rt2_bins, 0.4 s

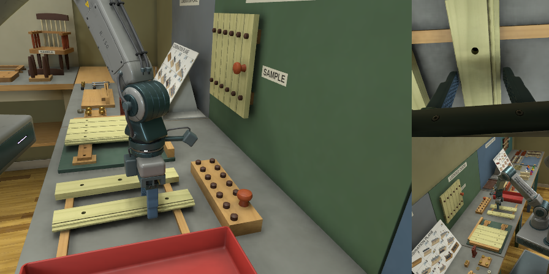R 533 -123 835, 0 0 -100, 26 -97 0, 63. Base. Camera 581 -662 1212, 11 92 -38, 99 -10 5

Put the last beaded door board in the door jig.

0 127 128 136 128 128 128 166 128 128 128
